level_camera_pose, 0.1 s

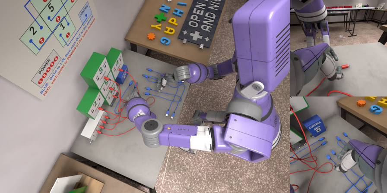R 78 994 436, -40 78 -47, -20 43 88, 13, tips 15 27 125, 15 66 126, 7 44 74, -10 40 66. L 9 1061 200, -11 86 -50, -98 0 22, 12, tips 17 -28 107, 17 -66 108, 6 -44 74, -10 -40 66. Base. Camera 1094, -1 93 36, 100 1 0
R520749359460578453480543588013t500500500i500500500m500500500r500500500 L502765300489586450402500522012t500500500i500500500m500500500r500500500 B500500500

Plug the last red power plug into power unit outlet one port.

R520749359460579453480543588013i500501500 L502771297486586452404500528012t500501500r500500499
